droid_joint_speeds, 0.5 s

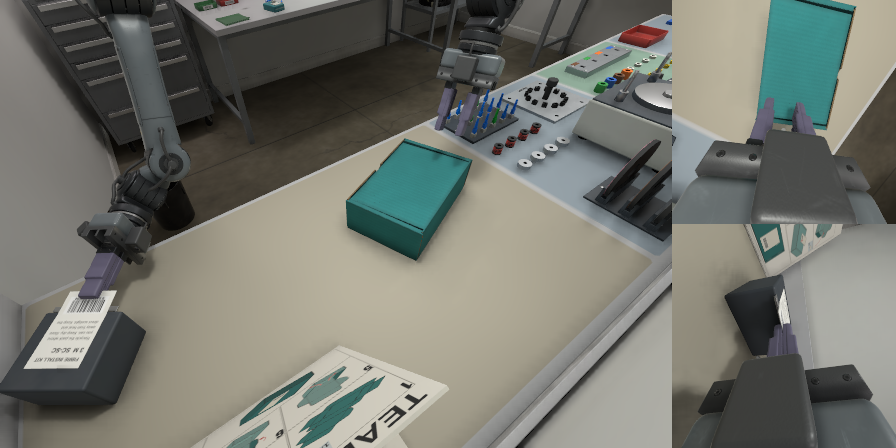R joints -20 12 4 39 49 45 -33, 206 -563 79, 82 -56 -9, 8 -5 100, 0. L joints 5 40 -50 110 -44 -42 33, 302 93 162, 16 -39 -91, -94 -35 -2, 29. Torso joints 684. Camera 634 -366 496, -57 33 -75, 55 83 -5

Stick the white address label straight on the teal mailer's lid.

[-0.32, 0.04, -0.14, 0.47, 0.11, -0.24, -0.01, 1.00, 0.00, 0.00, 0.00, 0.00, 0.00, 0.00, 0.00, 0.69, 0.000]
